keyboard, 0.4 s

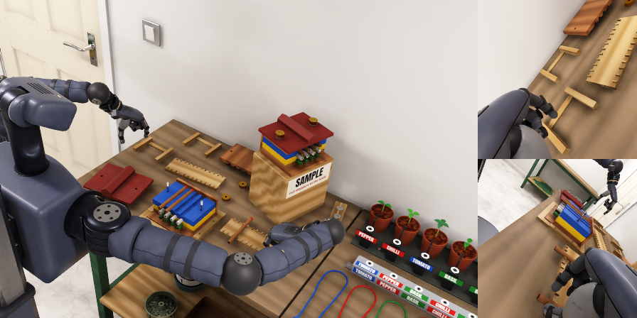R 176 1104 1001, -17 98 11, -82 -21 53, 9, tips 15 30 124, 16 64 126, 6 43 74, -10 41 66, -21 39 60. L -296 1060 1481, 0 100 0, -86 0 -51, 48, tips 15 -4 124, 15 -89 125, 7 -44 74, -10 -40 66, -21 -39 60. Base. Camera 1153, 4 61 79, 100 -7 0

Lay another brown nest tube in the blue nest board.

R> a6 f19 w2
